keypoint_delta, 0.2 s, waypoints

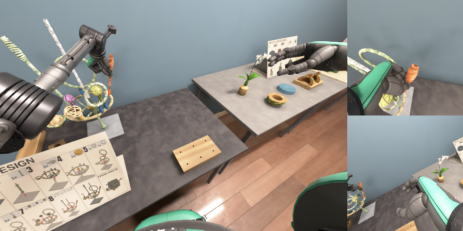R 308 156 357, -83 54 15, 17 0 99, 53, tips 15 13 124, 24 81 125, 7 81 125, -10 40 66, -21 39 59. L -328 309 601, 17 96 24, 89 -5 -46, 0, tips 16 -40 125, 23 -60 126, 6 -48 123, -10 -43 56, -22 -42 51. Base. Head -10 42. Camera 642, 1 72 70, 100 -1 0

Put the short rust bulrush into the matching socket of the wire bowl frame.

R500500500498500495500499504t500500500i500500500m500500500r500500500l500500500 L497505498501501501501501501t501492497i498510497m500501500r500500500l500500500
